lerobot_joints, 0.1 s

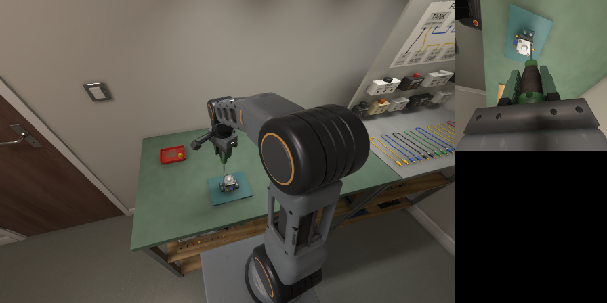R joints -7 8 111 0 61 -112, 445 48 235, 0 0 -100, 88 48 0, 31. Torso joints 567. Base. Head -15 47. Camera 16 146 715, 66 -18 -73, -26 -97 0
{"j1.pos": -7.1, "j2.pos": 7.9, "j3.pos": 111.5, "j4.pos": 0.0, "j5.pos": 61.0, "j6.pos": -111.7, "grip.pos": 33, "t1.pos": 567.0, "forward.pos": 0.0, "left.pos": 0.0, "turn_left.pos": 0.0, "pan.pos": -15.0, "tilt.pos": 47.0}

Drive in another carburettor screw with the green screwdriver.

{"j1.pos": -7.1, "j2.pos": 8.4, "j3.pos": 111.7, "j4.pos": 0.2, "j5.pos": 60.2, "j6.pos": -81.8, "grip.pos": 25, "t1.pos": 566.6, "forward.pos": 0.0, "left.pos": 0.0, "turn_left.pos": 0.0, "pan.pos": -15.0, "tilt.pos": 47.0}
